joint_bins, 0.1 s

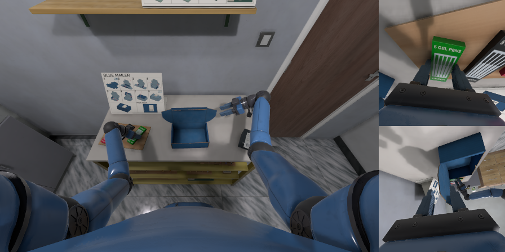R joints 17 38 61 55 -103 -88, 653 -200 1000, 10 81 -58, -99 12 -1, 39. L joints 25 19 75 20 -79 -56, 589 366 825, 37 -21 -91, 50 87 0, 51. Torso joints 713. Base. Head 0 55. Camera 102 0 1628, 57 0 -82, 0 -100 0

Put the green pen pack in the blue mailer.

128 128 128 128 128 128 106 128 127 136 127 121 131 135 128 128 128 128 128 128
